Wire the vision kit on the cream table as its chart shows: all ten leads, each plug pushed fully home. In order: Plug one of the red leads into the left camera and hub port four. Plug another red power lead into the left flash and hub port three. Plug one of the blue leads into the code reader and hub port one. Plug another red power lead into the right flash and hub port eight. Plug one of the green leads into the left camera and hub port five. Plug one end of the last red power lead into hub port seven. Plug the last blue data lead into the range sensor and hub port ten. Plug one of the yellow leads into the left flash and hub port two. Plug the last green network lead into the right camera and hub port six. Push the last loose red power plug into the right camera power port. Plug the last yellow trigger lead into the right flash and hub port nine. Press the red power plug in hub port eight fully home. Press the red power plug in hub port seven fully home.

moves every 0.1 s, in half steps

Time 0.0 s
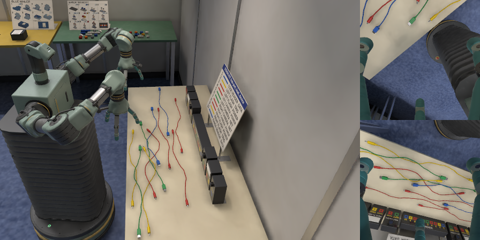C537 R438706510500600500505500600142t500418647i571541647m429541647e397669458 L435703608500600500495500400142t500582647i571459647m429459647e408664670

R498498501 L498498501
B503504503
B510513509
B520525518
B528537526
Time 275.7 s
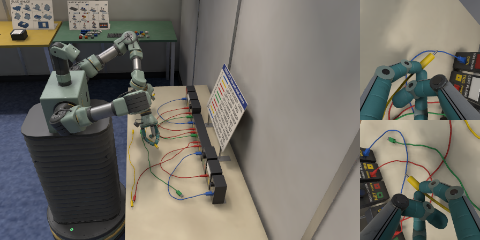C537 R476751534531575441463566565014t500528602i508503645m491504644e458671508 L465751644528577558538436567013t500472603i507498644m493499644e431668667

R537518616501464502500 L534518586497532503500
R542520623503462501500 L538518591497536503500
R543522627503460501500 L541518590496538501500
R544522622503456501500 L544518576496540501500
R546518616503454501500 L546518557496540501500
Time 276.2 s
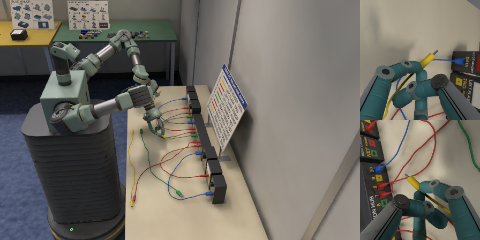C537 R484755558543576451447565554014t500528601i508503645m491504644e459675526 L473755661539579548554438557013t500472603i507498644m493499644e419673685

R546516598503452503500 L552514530497542503500e465546549
R548514585505450503500 L556514505497544503500
R550512570505450503500 L560510483497546503500
R547510562504450501500 L561508468497546503500
R548508556503450501500 L560506458497546503500
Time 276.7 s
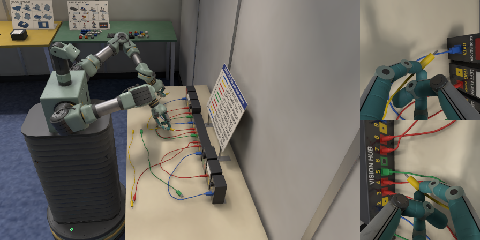C537 R494758575554577467432563537014t500528601i508503645m491504644e459680532 L483758664548581534569441542013t500472603i507498644m493499644e414680691

R547508554503450501500 L559508454497546503500
R546512552503450501500 L559510454494546502500
R546514550504450499500 L557514456494546502500
R544520547503450497500 L555518461494544502500
R543524541503452495500 L552522464497542503500
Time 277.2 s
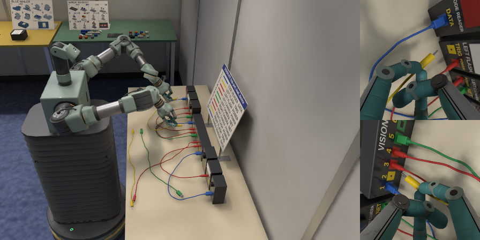C537 R504762588562578490423562510013t500528601i506503644m493504644e461685530 L497762654554583514581444518013t500472603i507498644m493499644e418684690

R548528531502458493500 L553526475497534503500e530524482
R552530523503468495500 L553528483498526501500e534524476
R550528513 L550526492498516501500
R543522509 L543520497
R527512504 L529512499
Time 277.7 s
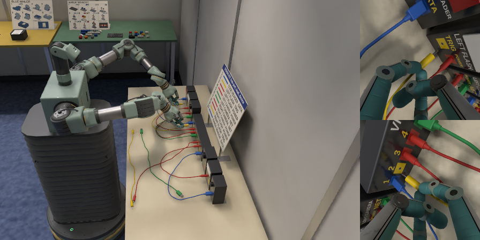C537 R514767593564577503424564495013t500528601i506503644m492504644e463692528 L506767651554584504584446505013t500472603i507498644m493499644e423688686

hold
hold
hold
hold
hold
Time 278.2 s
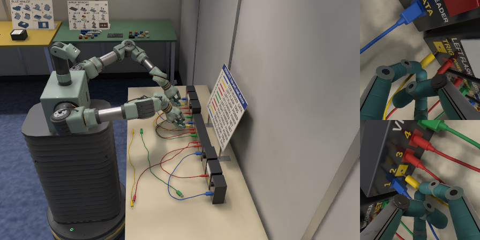C537 R516768594564576504424565495013t500528601i506503644m492504644e463694529 L509768651554584503584446504013t500472603i507498644m493499644e424689685

hold
R499498498
R499498496
hold
hold
hold
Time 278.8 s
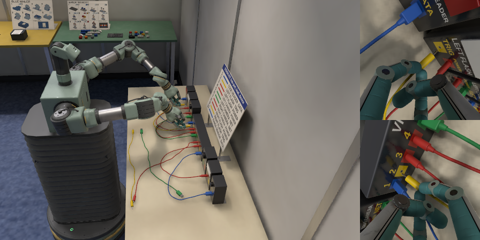C537 R516769593564576504424565495013t500528602i506503644m492504644e463694529 L509768651554584503584446504013t500472603i507498644m493499644e424689685

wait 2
R497504499 L497498499
R497508499 L499500498
R500508500
R502504499 L503500497
R504500499 L504498499
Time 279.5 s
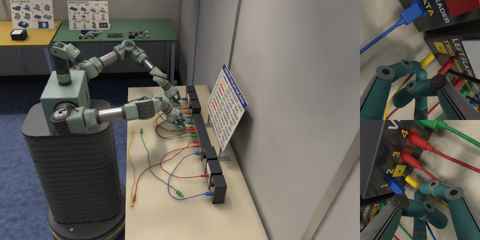C537 R516770594564576504424564495013t500528601i506503644m492504644e463695529 L510769651554584503584446504013t500472603i507498644m493499644e425689685

R506498498 L506498498
R508496499 L508496499
R508494499 L508496498
R508486498498498513500 L506492498
R507478496497496524500 L504488499
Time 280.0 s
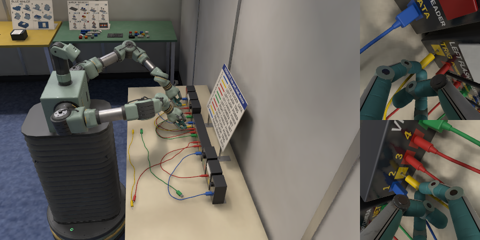C537 R518770594564577504423564495013t500528602i506503644m492504644e463696529 L511769651554584503584446504013t500472603i507498644m493499644e425690684

R505476496500496525500
hold
R504490499 L502494499
R506494498 L506494498
R510494499 L510494499
